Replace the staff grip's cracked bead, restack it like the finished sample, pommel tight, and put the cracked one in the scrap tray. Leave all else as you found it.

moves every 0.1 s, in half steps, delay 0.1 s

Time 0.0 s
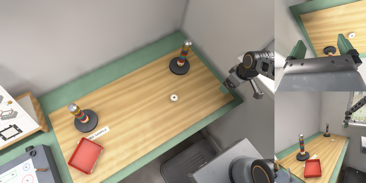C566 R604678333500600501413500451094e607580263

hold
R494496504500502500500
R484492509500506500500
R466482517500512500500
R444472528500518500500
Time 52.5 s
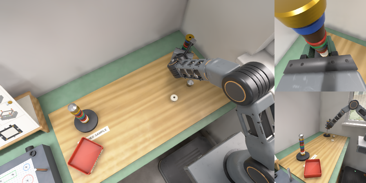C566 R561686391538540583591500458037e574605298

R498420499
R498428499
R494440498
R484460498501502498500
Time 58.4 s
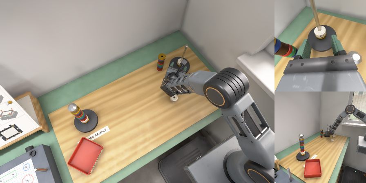C566 R555708379538540583591500458062e564617301

R521504547
R521504545
R517502534
R510504523
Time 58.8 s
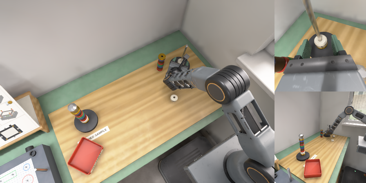C566 R559708387538539584591500458062e567620305

hold
hold
R500498500
hold
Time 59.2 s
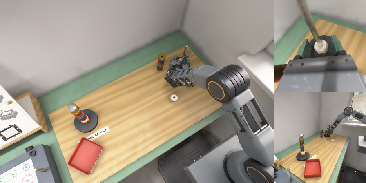C566 R561709391538539584591500458062e568621306

R500500500
hold
R500500500500500500469
R500500500
hold
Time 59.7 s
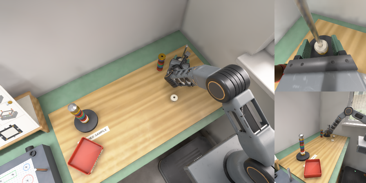C566 R561709391538539584591500458061e568621306

hold
hold
hold
hold
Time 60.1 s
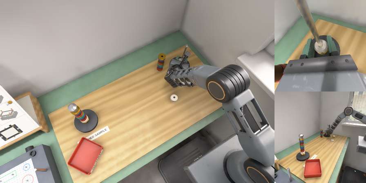C566 R561709391538539584591500458038e568621306

hold
R500500500500500500490
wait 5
R500486500
R500468500
R500436500
R500412500
